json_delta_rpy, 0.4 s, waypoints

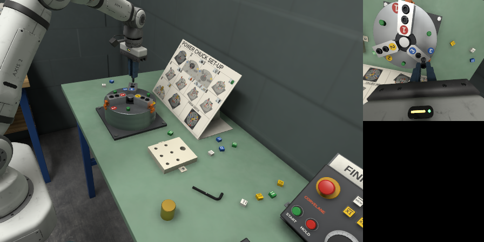R 598 274 1031, 0 1 -100, -21 98 0, 13. Base. Camera 146 -556 1474, 55 60 -58, 79 -61 12

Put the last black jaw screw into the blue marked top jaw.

{"arm": {"position": {"x": 0.0, "y": 0.0, "z": -4.0}, "rotation": {"roll": 0.0, "pitch": 0.0, "yaw": -0.1}, "grip": 0.00}}
